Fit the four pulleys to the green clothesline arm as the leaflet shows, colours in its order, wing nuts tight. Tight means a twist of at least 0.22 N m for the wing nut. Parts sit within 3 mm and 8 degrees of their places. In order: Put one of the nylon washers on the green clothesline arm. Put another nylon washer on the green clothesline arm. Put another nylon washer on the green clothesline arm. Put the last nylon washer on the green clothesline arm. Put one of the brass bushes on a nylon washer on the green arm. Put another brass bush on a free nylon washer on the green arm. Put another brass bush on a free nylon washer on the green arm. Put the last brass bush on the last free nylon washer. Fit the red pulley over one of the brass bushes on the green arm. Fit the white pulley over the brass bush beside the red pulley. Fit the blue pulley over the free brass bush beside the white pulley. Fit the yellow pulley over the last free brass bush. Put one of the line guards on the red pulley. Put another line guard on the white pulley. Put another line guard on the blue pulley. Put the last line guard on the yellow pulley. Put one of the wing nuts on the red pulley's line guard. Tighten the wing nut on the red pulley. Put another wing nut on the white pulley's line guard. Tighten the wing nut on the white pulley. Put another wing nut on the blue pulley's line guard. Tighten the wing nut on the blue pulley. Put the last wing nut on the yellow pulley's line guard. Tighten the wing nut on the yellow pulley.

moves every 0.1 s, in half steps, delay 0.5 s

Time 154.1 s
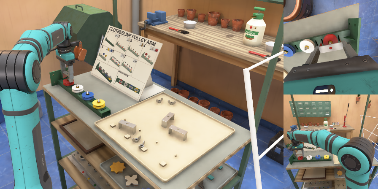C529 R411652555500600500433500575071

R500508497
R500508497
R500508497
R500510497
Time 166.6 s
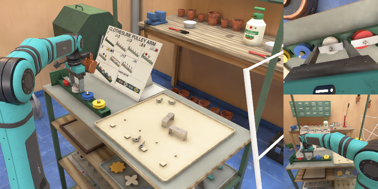C529 R427660537500600500434500575079

R579478441500496500505
R595496429500494500500
R600504426
R603506424499494499500
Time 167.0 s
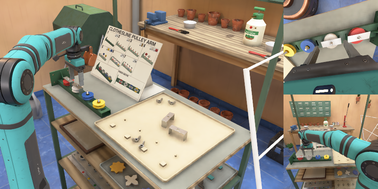C529 R428647536500600500434500575079

R604508424499494499500
R606508424500494497500
R605508424500494497500
R604508423
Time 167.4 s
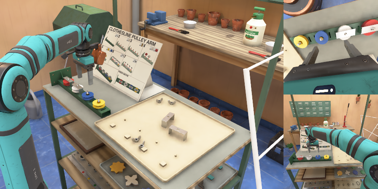C529 R442645527499600500432499573084

R605508424499494499500
R605508425499494499500
R607508424499494499500
R606508422500494497500
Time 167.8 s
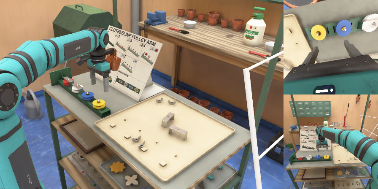C529 R461647513499600500429499571084

R606508423
R604508424500494497500
R605508425499494499500
R605508426499494499500
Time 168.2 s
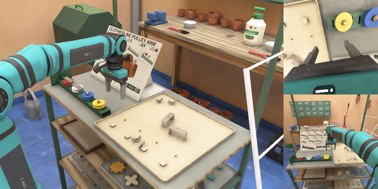C529 R483649498499600500427499568084

R606508424499494498500
R606510423
R605510423499494498500
R604508425499494498500
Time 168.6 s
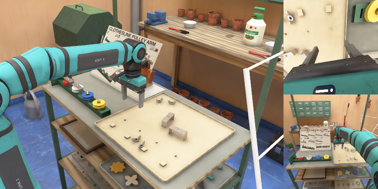C529 R499650486500600501425499566084

R601508428499494498500
R595506433
R580506443499496498500
R557504459
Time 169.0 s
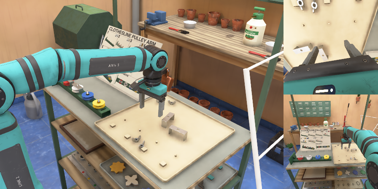C529 R521652471499600501422499563084

R533502475
R514500489
hold
hold
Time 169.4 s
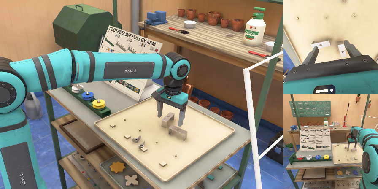C529 R538654459499600501420499561084

hold
hold
hold
R496498501
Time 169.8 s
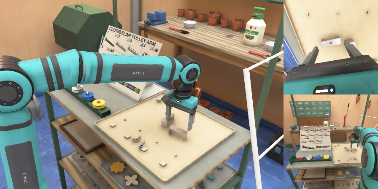C529 R543654455500600500420499560084

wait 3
R499508498
R499520498500502500500
R499534498
R497540500
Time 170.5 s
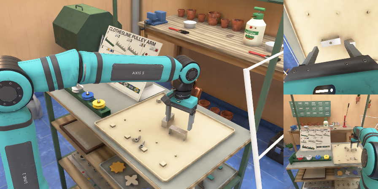C529 R543654456500600500420500560084

R498534501
R497524500
hold
hold
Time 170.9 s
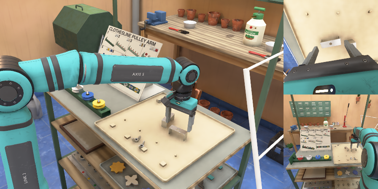C529 R543657456500600500420500560084

hold
R500498500500500500475
hold
hold
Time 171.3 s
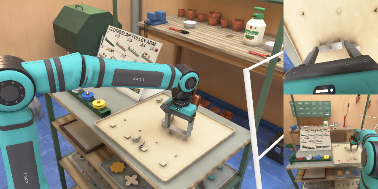C529 R543663456500600500421500561084

R497498500
hold
hold
hold
hold
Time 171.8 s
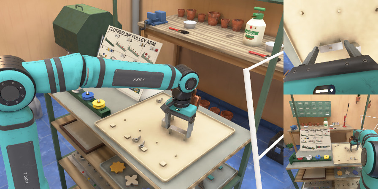C529 R543663456500600500421500561084

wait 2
R480492507500502500500
R458484517
R425472530500504497500
R401464539502506499500
R388462545500506500500
R385460549501506502500
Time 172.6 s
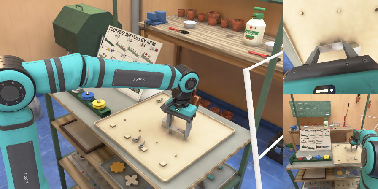C529 R543663456500600500421500561071

R383462550501506502500
R383462550501506502500
R384464552501506502500
R387466556501506502500
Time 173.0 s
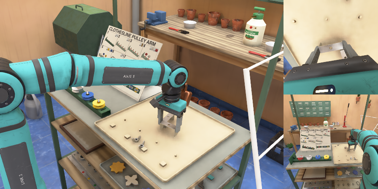C529 R531659460501600500422501563071

R387470560501506501500
R388472564501506501500
R390474569
R390478573500506503500
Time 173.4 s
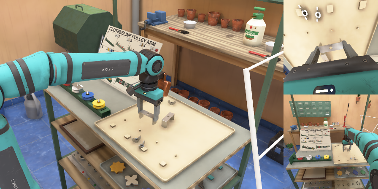C529 R511653469501600500425501566071

R395482578501506501500
R397484580501506501500
R399486583501506501500
R398490585500506503500
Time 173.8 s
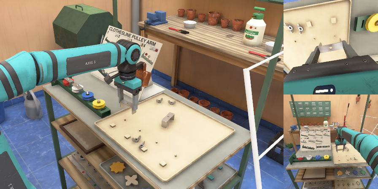C529 R488647482501600500427501569071

R401492587500506503500
R403494587501506501500
R410498578501506501500
R423506565
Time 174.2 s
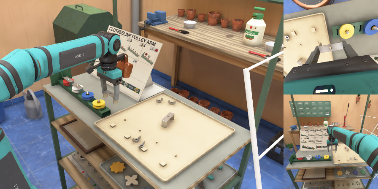C529 R469644496501600500430501571071

R451518542
R476526521
R492520506
hold
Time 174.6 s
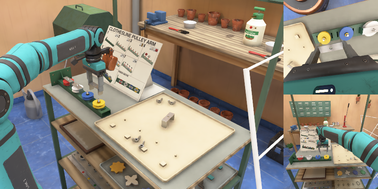C529 R451643512501600500433501574071

hold
hold
hold
hold
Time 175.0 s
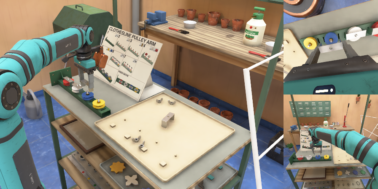C529 R443647519500600500434500575071

R501496496
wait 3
R500498497
R500502497
R500506497
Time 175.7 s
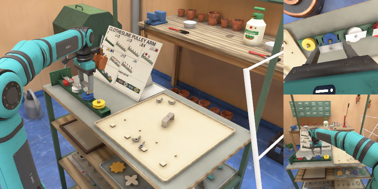C529 R442647520500600500434500575071

R500508497
R500510497
R500510497
R500510497
R500508497
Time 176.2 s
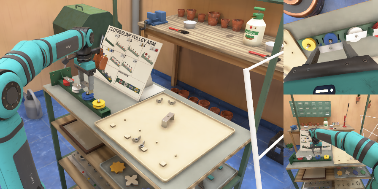C529 R443648519500600500434500575071

R500508497
R500508497
R499510499
R499510499
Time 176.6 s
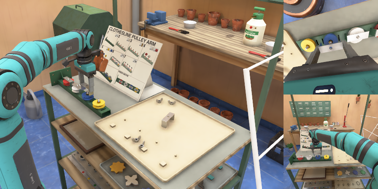C529 R443650519500600500434500575071

R500510497
R500510497
R500508497
R499508499
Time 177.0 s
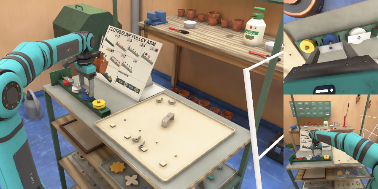C529 R443652519500600500434500575071

R500508497
R500510497
R500510497
R500510497
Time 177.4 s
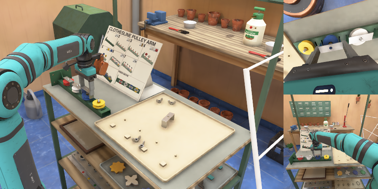C529 R443655519500600500434500575071

R500510497
R500510497
R499508499
R499504499
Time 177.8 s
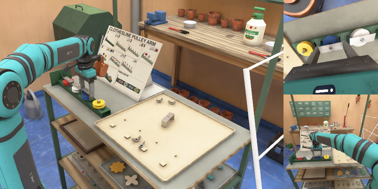C529 R443657519500600500434500575071

hold
hold
R500500497500500500514
R500500497500500500508
